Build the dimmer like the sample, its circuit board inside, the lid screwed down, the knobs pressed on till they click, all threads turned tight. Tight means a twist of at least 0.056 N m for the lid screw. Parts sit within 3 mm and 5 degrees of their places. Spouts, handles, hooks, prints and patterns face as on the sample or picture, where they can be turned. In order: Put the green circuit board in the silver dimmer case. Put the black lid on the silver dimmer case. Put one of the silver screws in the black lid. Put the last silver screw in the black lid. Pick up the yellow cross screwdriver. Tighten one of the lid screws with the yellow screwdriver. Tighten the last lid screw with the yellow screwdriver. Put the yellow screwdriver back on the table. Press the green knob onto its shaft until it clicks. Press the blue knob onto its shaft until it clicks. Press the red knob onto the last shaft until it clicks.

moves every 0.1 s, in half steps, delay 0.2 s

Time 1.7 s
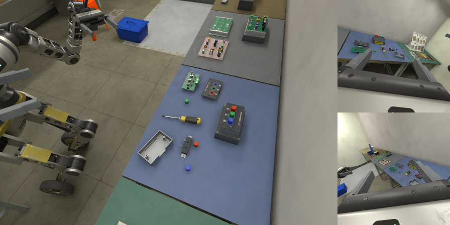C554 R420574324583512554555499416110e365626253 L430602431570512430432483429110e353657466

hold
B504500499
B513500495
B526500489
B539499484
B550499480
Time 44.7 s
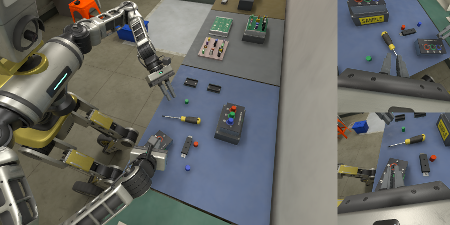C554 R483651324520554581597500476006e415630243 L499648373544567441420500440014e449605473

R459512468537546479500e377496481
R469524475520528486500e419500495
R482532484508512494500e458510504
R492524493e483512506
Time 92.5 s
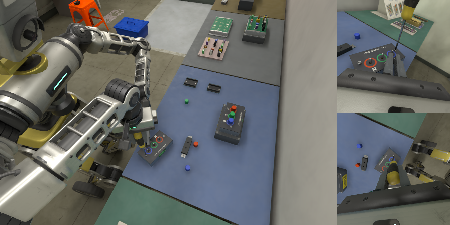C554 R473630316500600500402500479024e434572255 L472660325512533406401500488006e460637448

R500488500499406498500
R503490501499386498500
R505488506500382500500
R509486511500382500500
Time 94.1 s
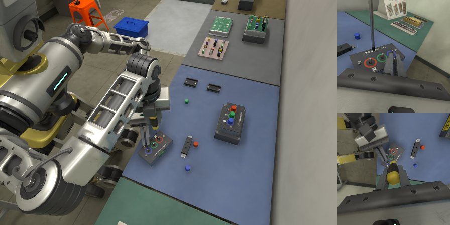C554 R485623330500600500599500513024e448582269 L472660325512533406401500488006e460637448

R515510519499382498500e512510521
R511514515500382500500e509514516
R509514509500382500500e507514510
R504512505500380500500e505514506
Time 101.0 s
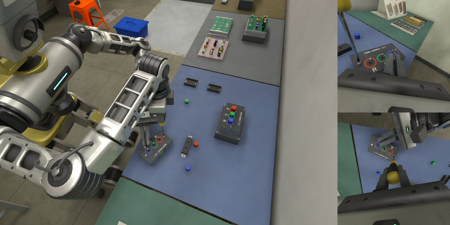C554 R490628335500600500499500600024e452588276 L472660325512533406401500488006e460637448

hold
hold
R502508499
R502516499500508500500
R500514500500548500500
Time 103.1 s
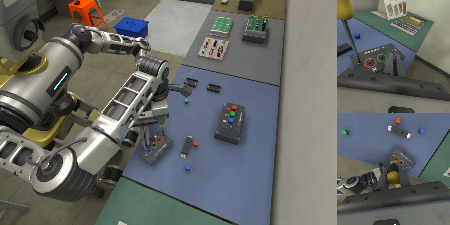C554 R489629335500600500506500400024e451583275 L472660325512533406401500488006e460637448

R500504500500624500500
R500506500500624500500
R500506500500624500500
R502506499500624500500
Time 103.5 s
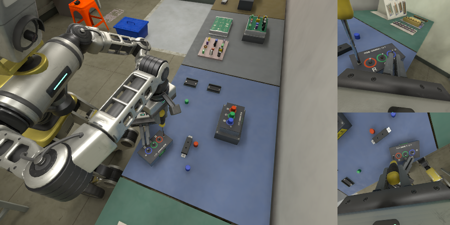C554 R489629335500600500426500432024e450580275 L472660325512533406401500488006e460637448

R502504499500614500500
R502498499500574500500
R500490500498522501500
R500490500498456501500
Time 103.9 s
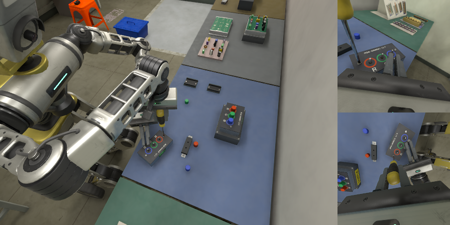C554 R489629335500600500400500508024e449577275 L472660325512533406401500488006e460637448

R500494500500406500500
R502500499500384500500
R502500499500380500500
R500500500500378500500
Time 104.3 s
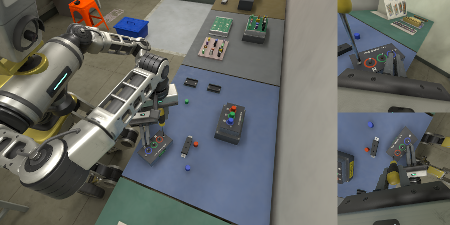C554 R489628335500600500405500469024e449577276 L472660325512533406401500488006e460637448

R500500500499378498500
R500500500499378498500
R500500500500378500500
R502500499500378500500
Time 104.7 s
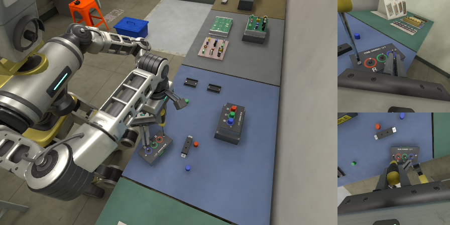C554 R489628335500600500464500407024e450580275 L472660325512533406401500488006e460637448

R502500499500378500500
R502502499500378500500
R500500500500378500500
R500500500500378500500
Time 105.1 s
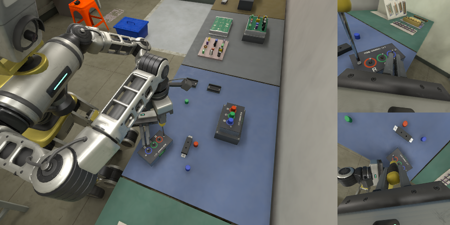C554 R490628335500600500549500413024e451583275 L472660325512533406401500488006e460637448

R500500500499378498500
R501500502499378498500
R500500500500378500500
R500502500498378501500
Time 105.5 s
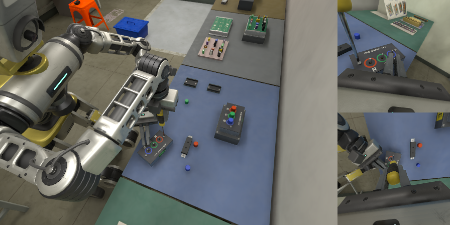C554 R490628335501600500599499484024e451586275 L472660325512533406401500488006e460637448

R500502500500378500500
R501500502500378500500
R500500500500378500500
R500500500499378498500
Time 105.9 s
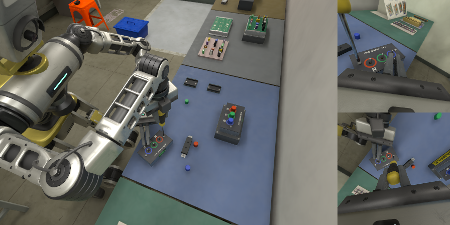C554 R489628335500600501575500566024e452588275 L472660325512533406401500488006e460637448

R500500500499386498500
R502500499498428501500
R500500500498472501500
R500500500
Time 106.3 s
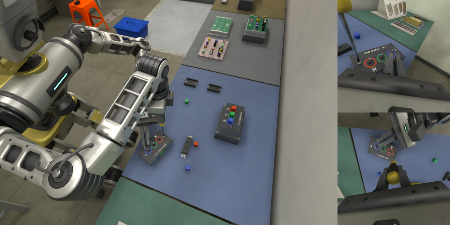C554 R489628335500600500502500600024e452589275 L472660325512533406401500488006e460637448

hold
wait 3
R501502502
R501510502
R500514500500508500500
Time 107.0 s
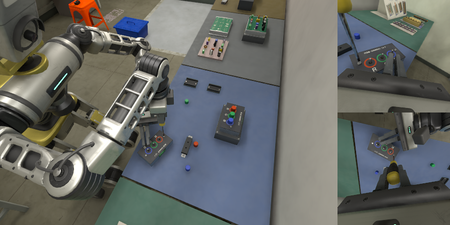C554 R489628335500600500497500600024e452589276 L472660325512533406401500488006e460637448

R500510500500548500500
R502506499503594501500e498492496
R502506499503618501500
R500506500502622499500
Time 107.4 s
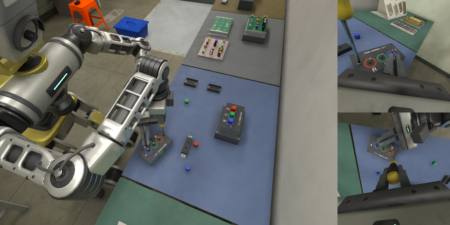C554 R489629335500600500510500599024e452590276 L472660325512533406401500488006e460637448

R500506500500622500500
R500506500500624500500
R500506500500624500500
R500506500500622500500
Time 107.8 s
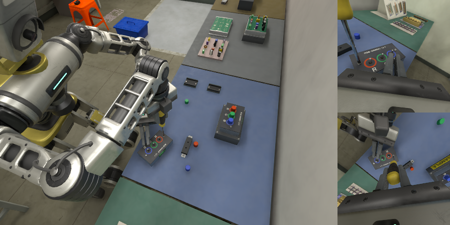C554 R489629335500600500582500557024e452588275 L472660325512533406401500488006e460637448

R500506500500622500500
R500506500502624499500
R500506500502624499500
R502506499501622502500
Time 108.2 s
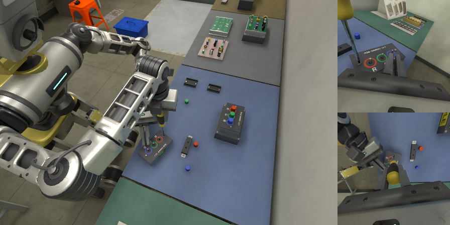C554 R489629335500600500596500472024e451586275 L472660325512533406401500488006e460637448

R503506501501622502500
R501506502500624500500
R500506500500624500500e495482498
R500506500500622500500
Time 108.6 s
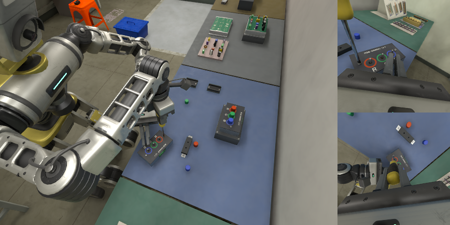C554 R489629335500600500539500408024e451585275 L472660325512533406401500488006e460637448

R500506500500622500500
R501506502500624500500
R500506500500624500500
R500506500500622500500
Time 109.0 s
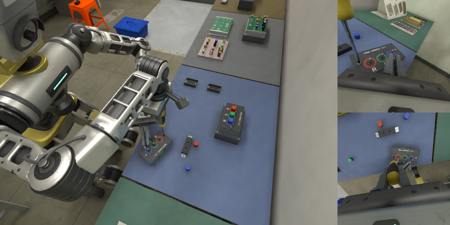C554 R489629335500600500453500412024e450581275 L472660325512533406401500488006e460637448

R500506500500622500500
R501504502501616502500
R501498502501574502500
R500490500500520500500
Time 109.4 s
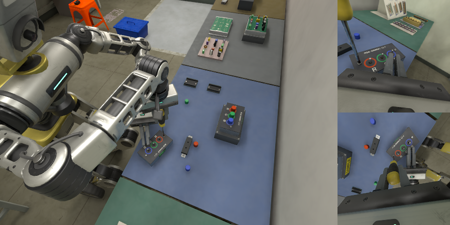C554 R489629335500600500402500481024e450579275 L472660325512533406401500488006e460637448

R500490500500456500500
R500494500500406500500
R500500500500384500500
R502500499499380498500
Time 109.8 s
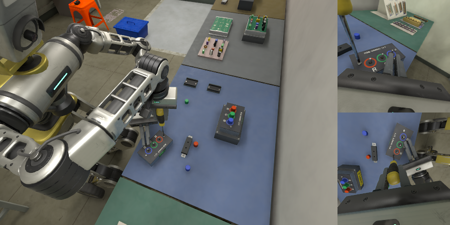C554 R489628335500600500400500500024e449578276 L472660325512533406401500488006e460637448

R502500499499378498500
R500500500500378500500
R499500498500378500500
R502500499500378500500
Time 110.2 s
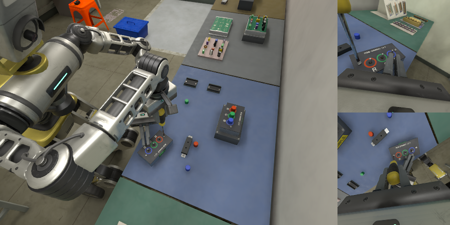C554 R489628335500600500435500424024e450581275 L472660325512533406401500488006e460637448

R502502499499378498500
R500502500499378498500
R500500500500378500500
R502500499498378501500
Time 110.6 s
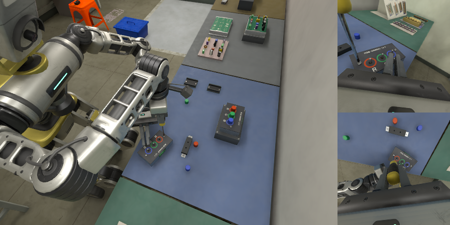C554 R489628335500600500507500400024e451584275 L472660325512533406401500488006e460637448

R500500500500378500500
R500500500500378500500
R502500499500378500500
R503500501499378498500
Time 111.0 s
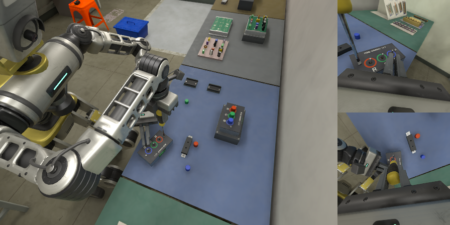C554 R489628335500600500588500452024e451586275 L472660325512533406401500488006e460637448

R501500502499378498500
R498500501500378500500
R500500500500378500500
R502500499500378500500
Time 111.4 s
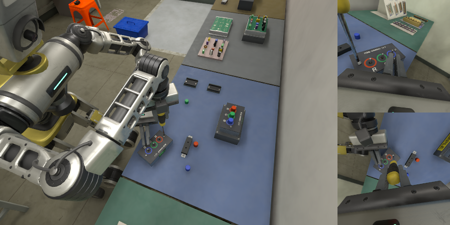C554 R490628335501600500592499538024e452588275 L472660325512533406401500488006e460637448

R500502500498378501500e497490499
R500502500498386501500e496478500
R500498500500428500500
hold
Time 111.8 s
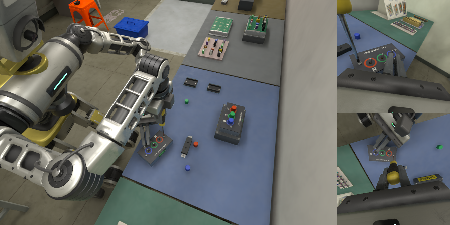C554 R490628335500600501539500592024e452588276 L472660325512533406401500488006e460637448

R500500500500496500500
hold
hold
R503502501
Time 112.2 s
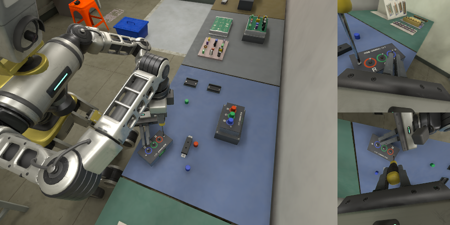C554 R489628335500600500497500600024e451586276 L472660325512533406401500488006e460637448

R503504501
R502508499
R500512500500508500500
R502510499500548500500
R502506499500594500500
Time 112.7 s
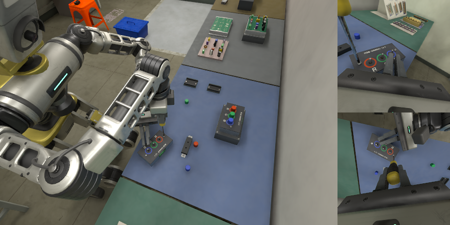C554 R490629335500600500497500600024e452587276 L472660325512533406401500488006e460637448

R502506499502618499500
R502506499502622499500
R502506499500622500500
R500506500500624500500
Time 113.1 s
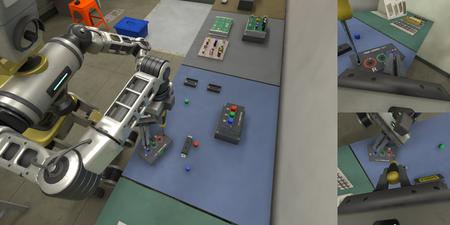C554 R490629335500600500550500586024e451586275 L472660325512533406401500488006e460637448

R500506500500624500500
R500506500502622499500
R502506499500622500500
R502506499500624500500
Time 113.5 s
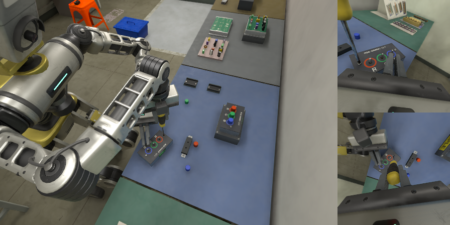C554 R490630335500600500596500526024e451584275 L472660325512533406401500488006e460637448

R502506499500624500500e497486499
R500506500500624500500
R500506500500624500500
R500506500500624500500
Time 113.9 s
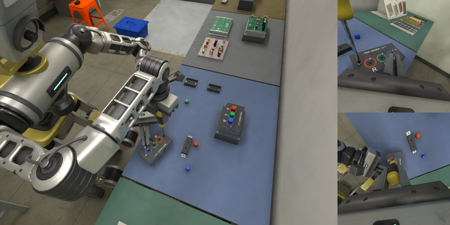C554 R490630335500600500581500442024e451582275 L472660325512533406401500488006e460637448

R500506500500622500500
R500506500500622500500
R502506499500624500500e495480502
R502506499500624500500
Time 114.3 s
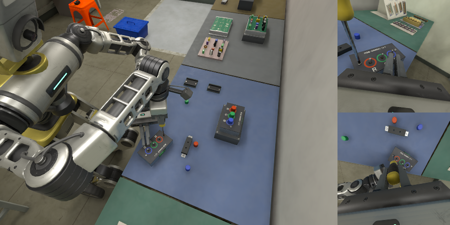C554 R489630335500600500495500400024e450579275 L472660325512533406401500488006e460637448

R503506501500624500500
R501506502500622500500
R500506500500622500500
R502504499500616500500
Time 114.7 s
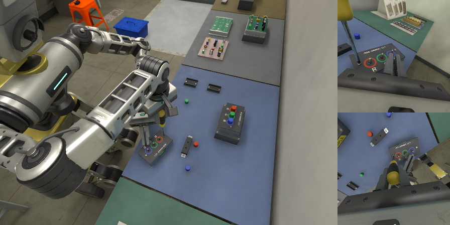C554 R489630335500600500419500441024e449575276 L472660325512533406401500488006e460637448

R502498499500574500500
R502490499500522500500
R500490500500458500500
R500494500500406500500
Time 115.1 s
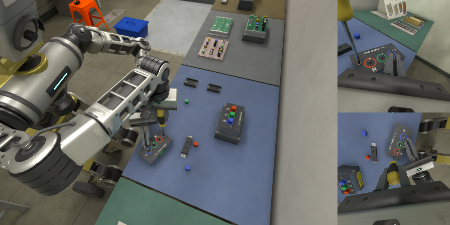C554 R490630335500600500401500511024e448572277 L472660325512533406401500488006e460637448

R500500500500382500500
R502500499499380498500
R500500500499380498500
R500500500500378500500
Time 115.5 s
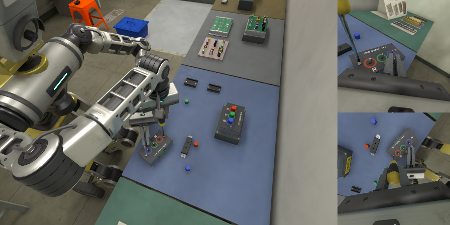C554 R489628335500600500409500459024e449574276 L472660325512533406401500488006e460637448

R500500500500378500500
R501500497500378500500
R501500497499378498500
R502500499499378498500
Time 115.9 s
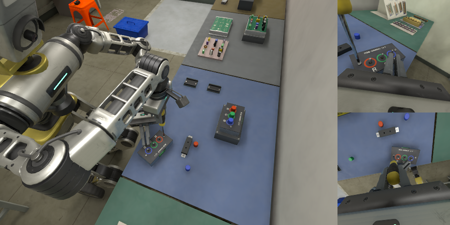C554 R489628335500600500474500403024e450578276 L472660325512533406401500488006e460637448

R500502500500378500500e503508501
R500502500500378500500
R500500500500378500500
R502500499500378500500
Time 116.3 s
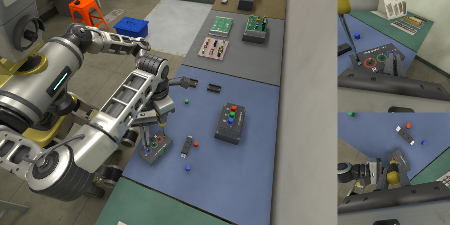C554 R490628335501600500549500413024e450581275 L472660325512533406401500488006e460637448

R503500501500378500500
R501500502499378498500
R500500500499378498500
R500500500498378501500
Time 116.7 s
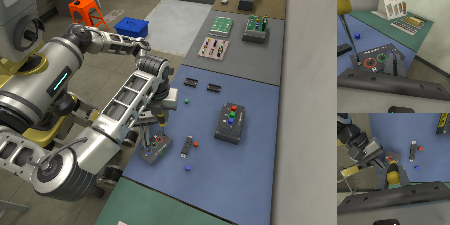C554 R490628335500600500600500495024e451584275 L472660325512533406401500488006e460637448

R500500500498378501500
R501500502500378500500
R500502500500378500500
R500500500500386500500
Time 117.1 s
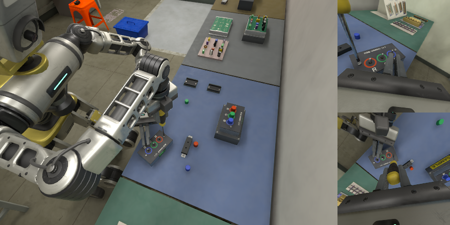C554 R490628335500600500567500574024e451586276 L472660325512533406401500488006e460637448

R500500500500428500500
R500500500500472500500
hold
hold
